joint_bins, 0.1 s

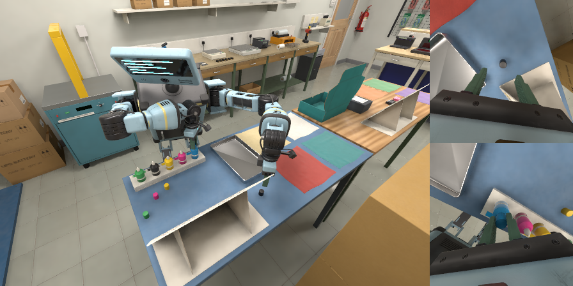R joints 138 5 -89 112 107 -86 48, 329 52 113, 0 -1 -100, 86 -50 0, 22. L joints 132 38 -96 69 -82 94 -88, 629 298 108, 0 0 -100, 87 -49 0, 60. Torso joints 347. Base. Camera 1089 -61 740, -75 22 -63, 29 96 -1

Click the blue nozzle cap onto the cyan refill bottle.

127 128 127 128 127 129 128 0 128 128 128 128 128 128 128 140 128 128 128 128
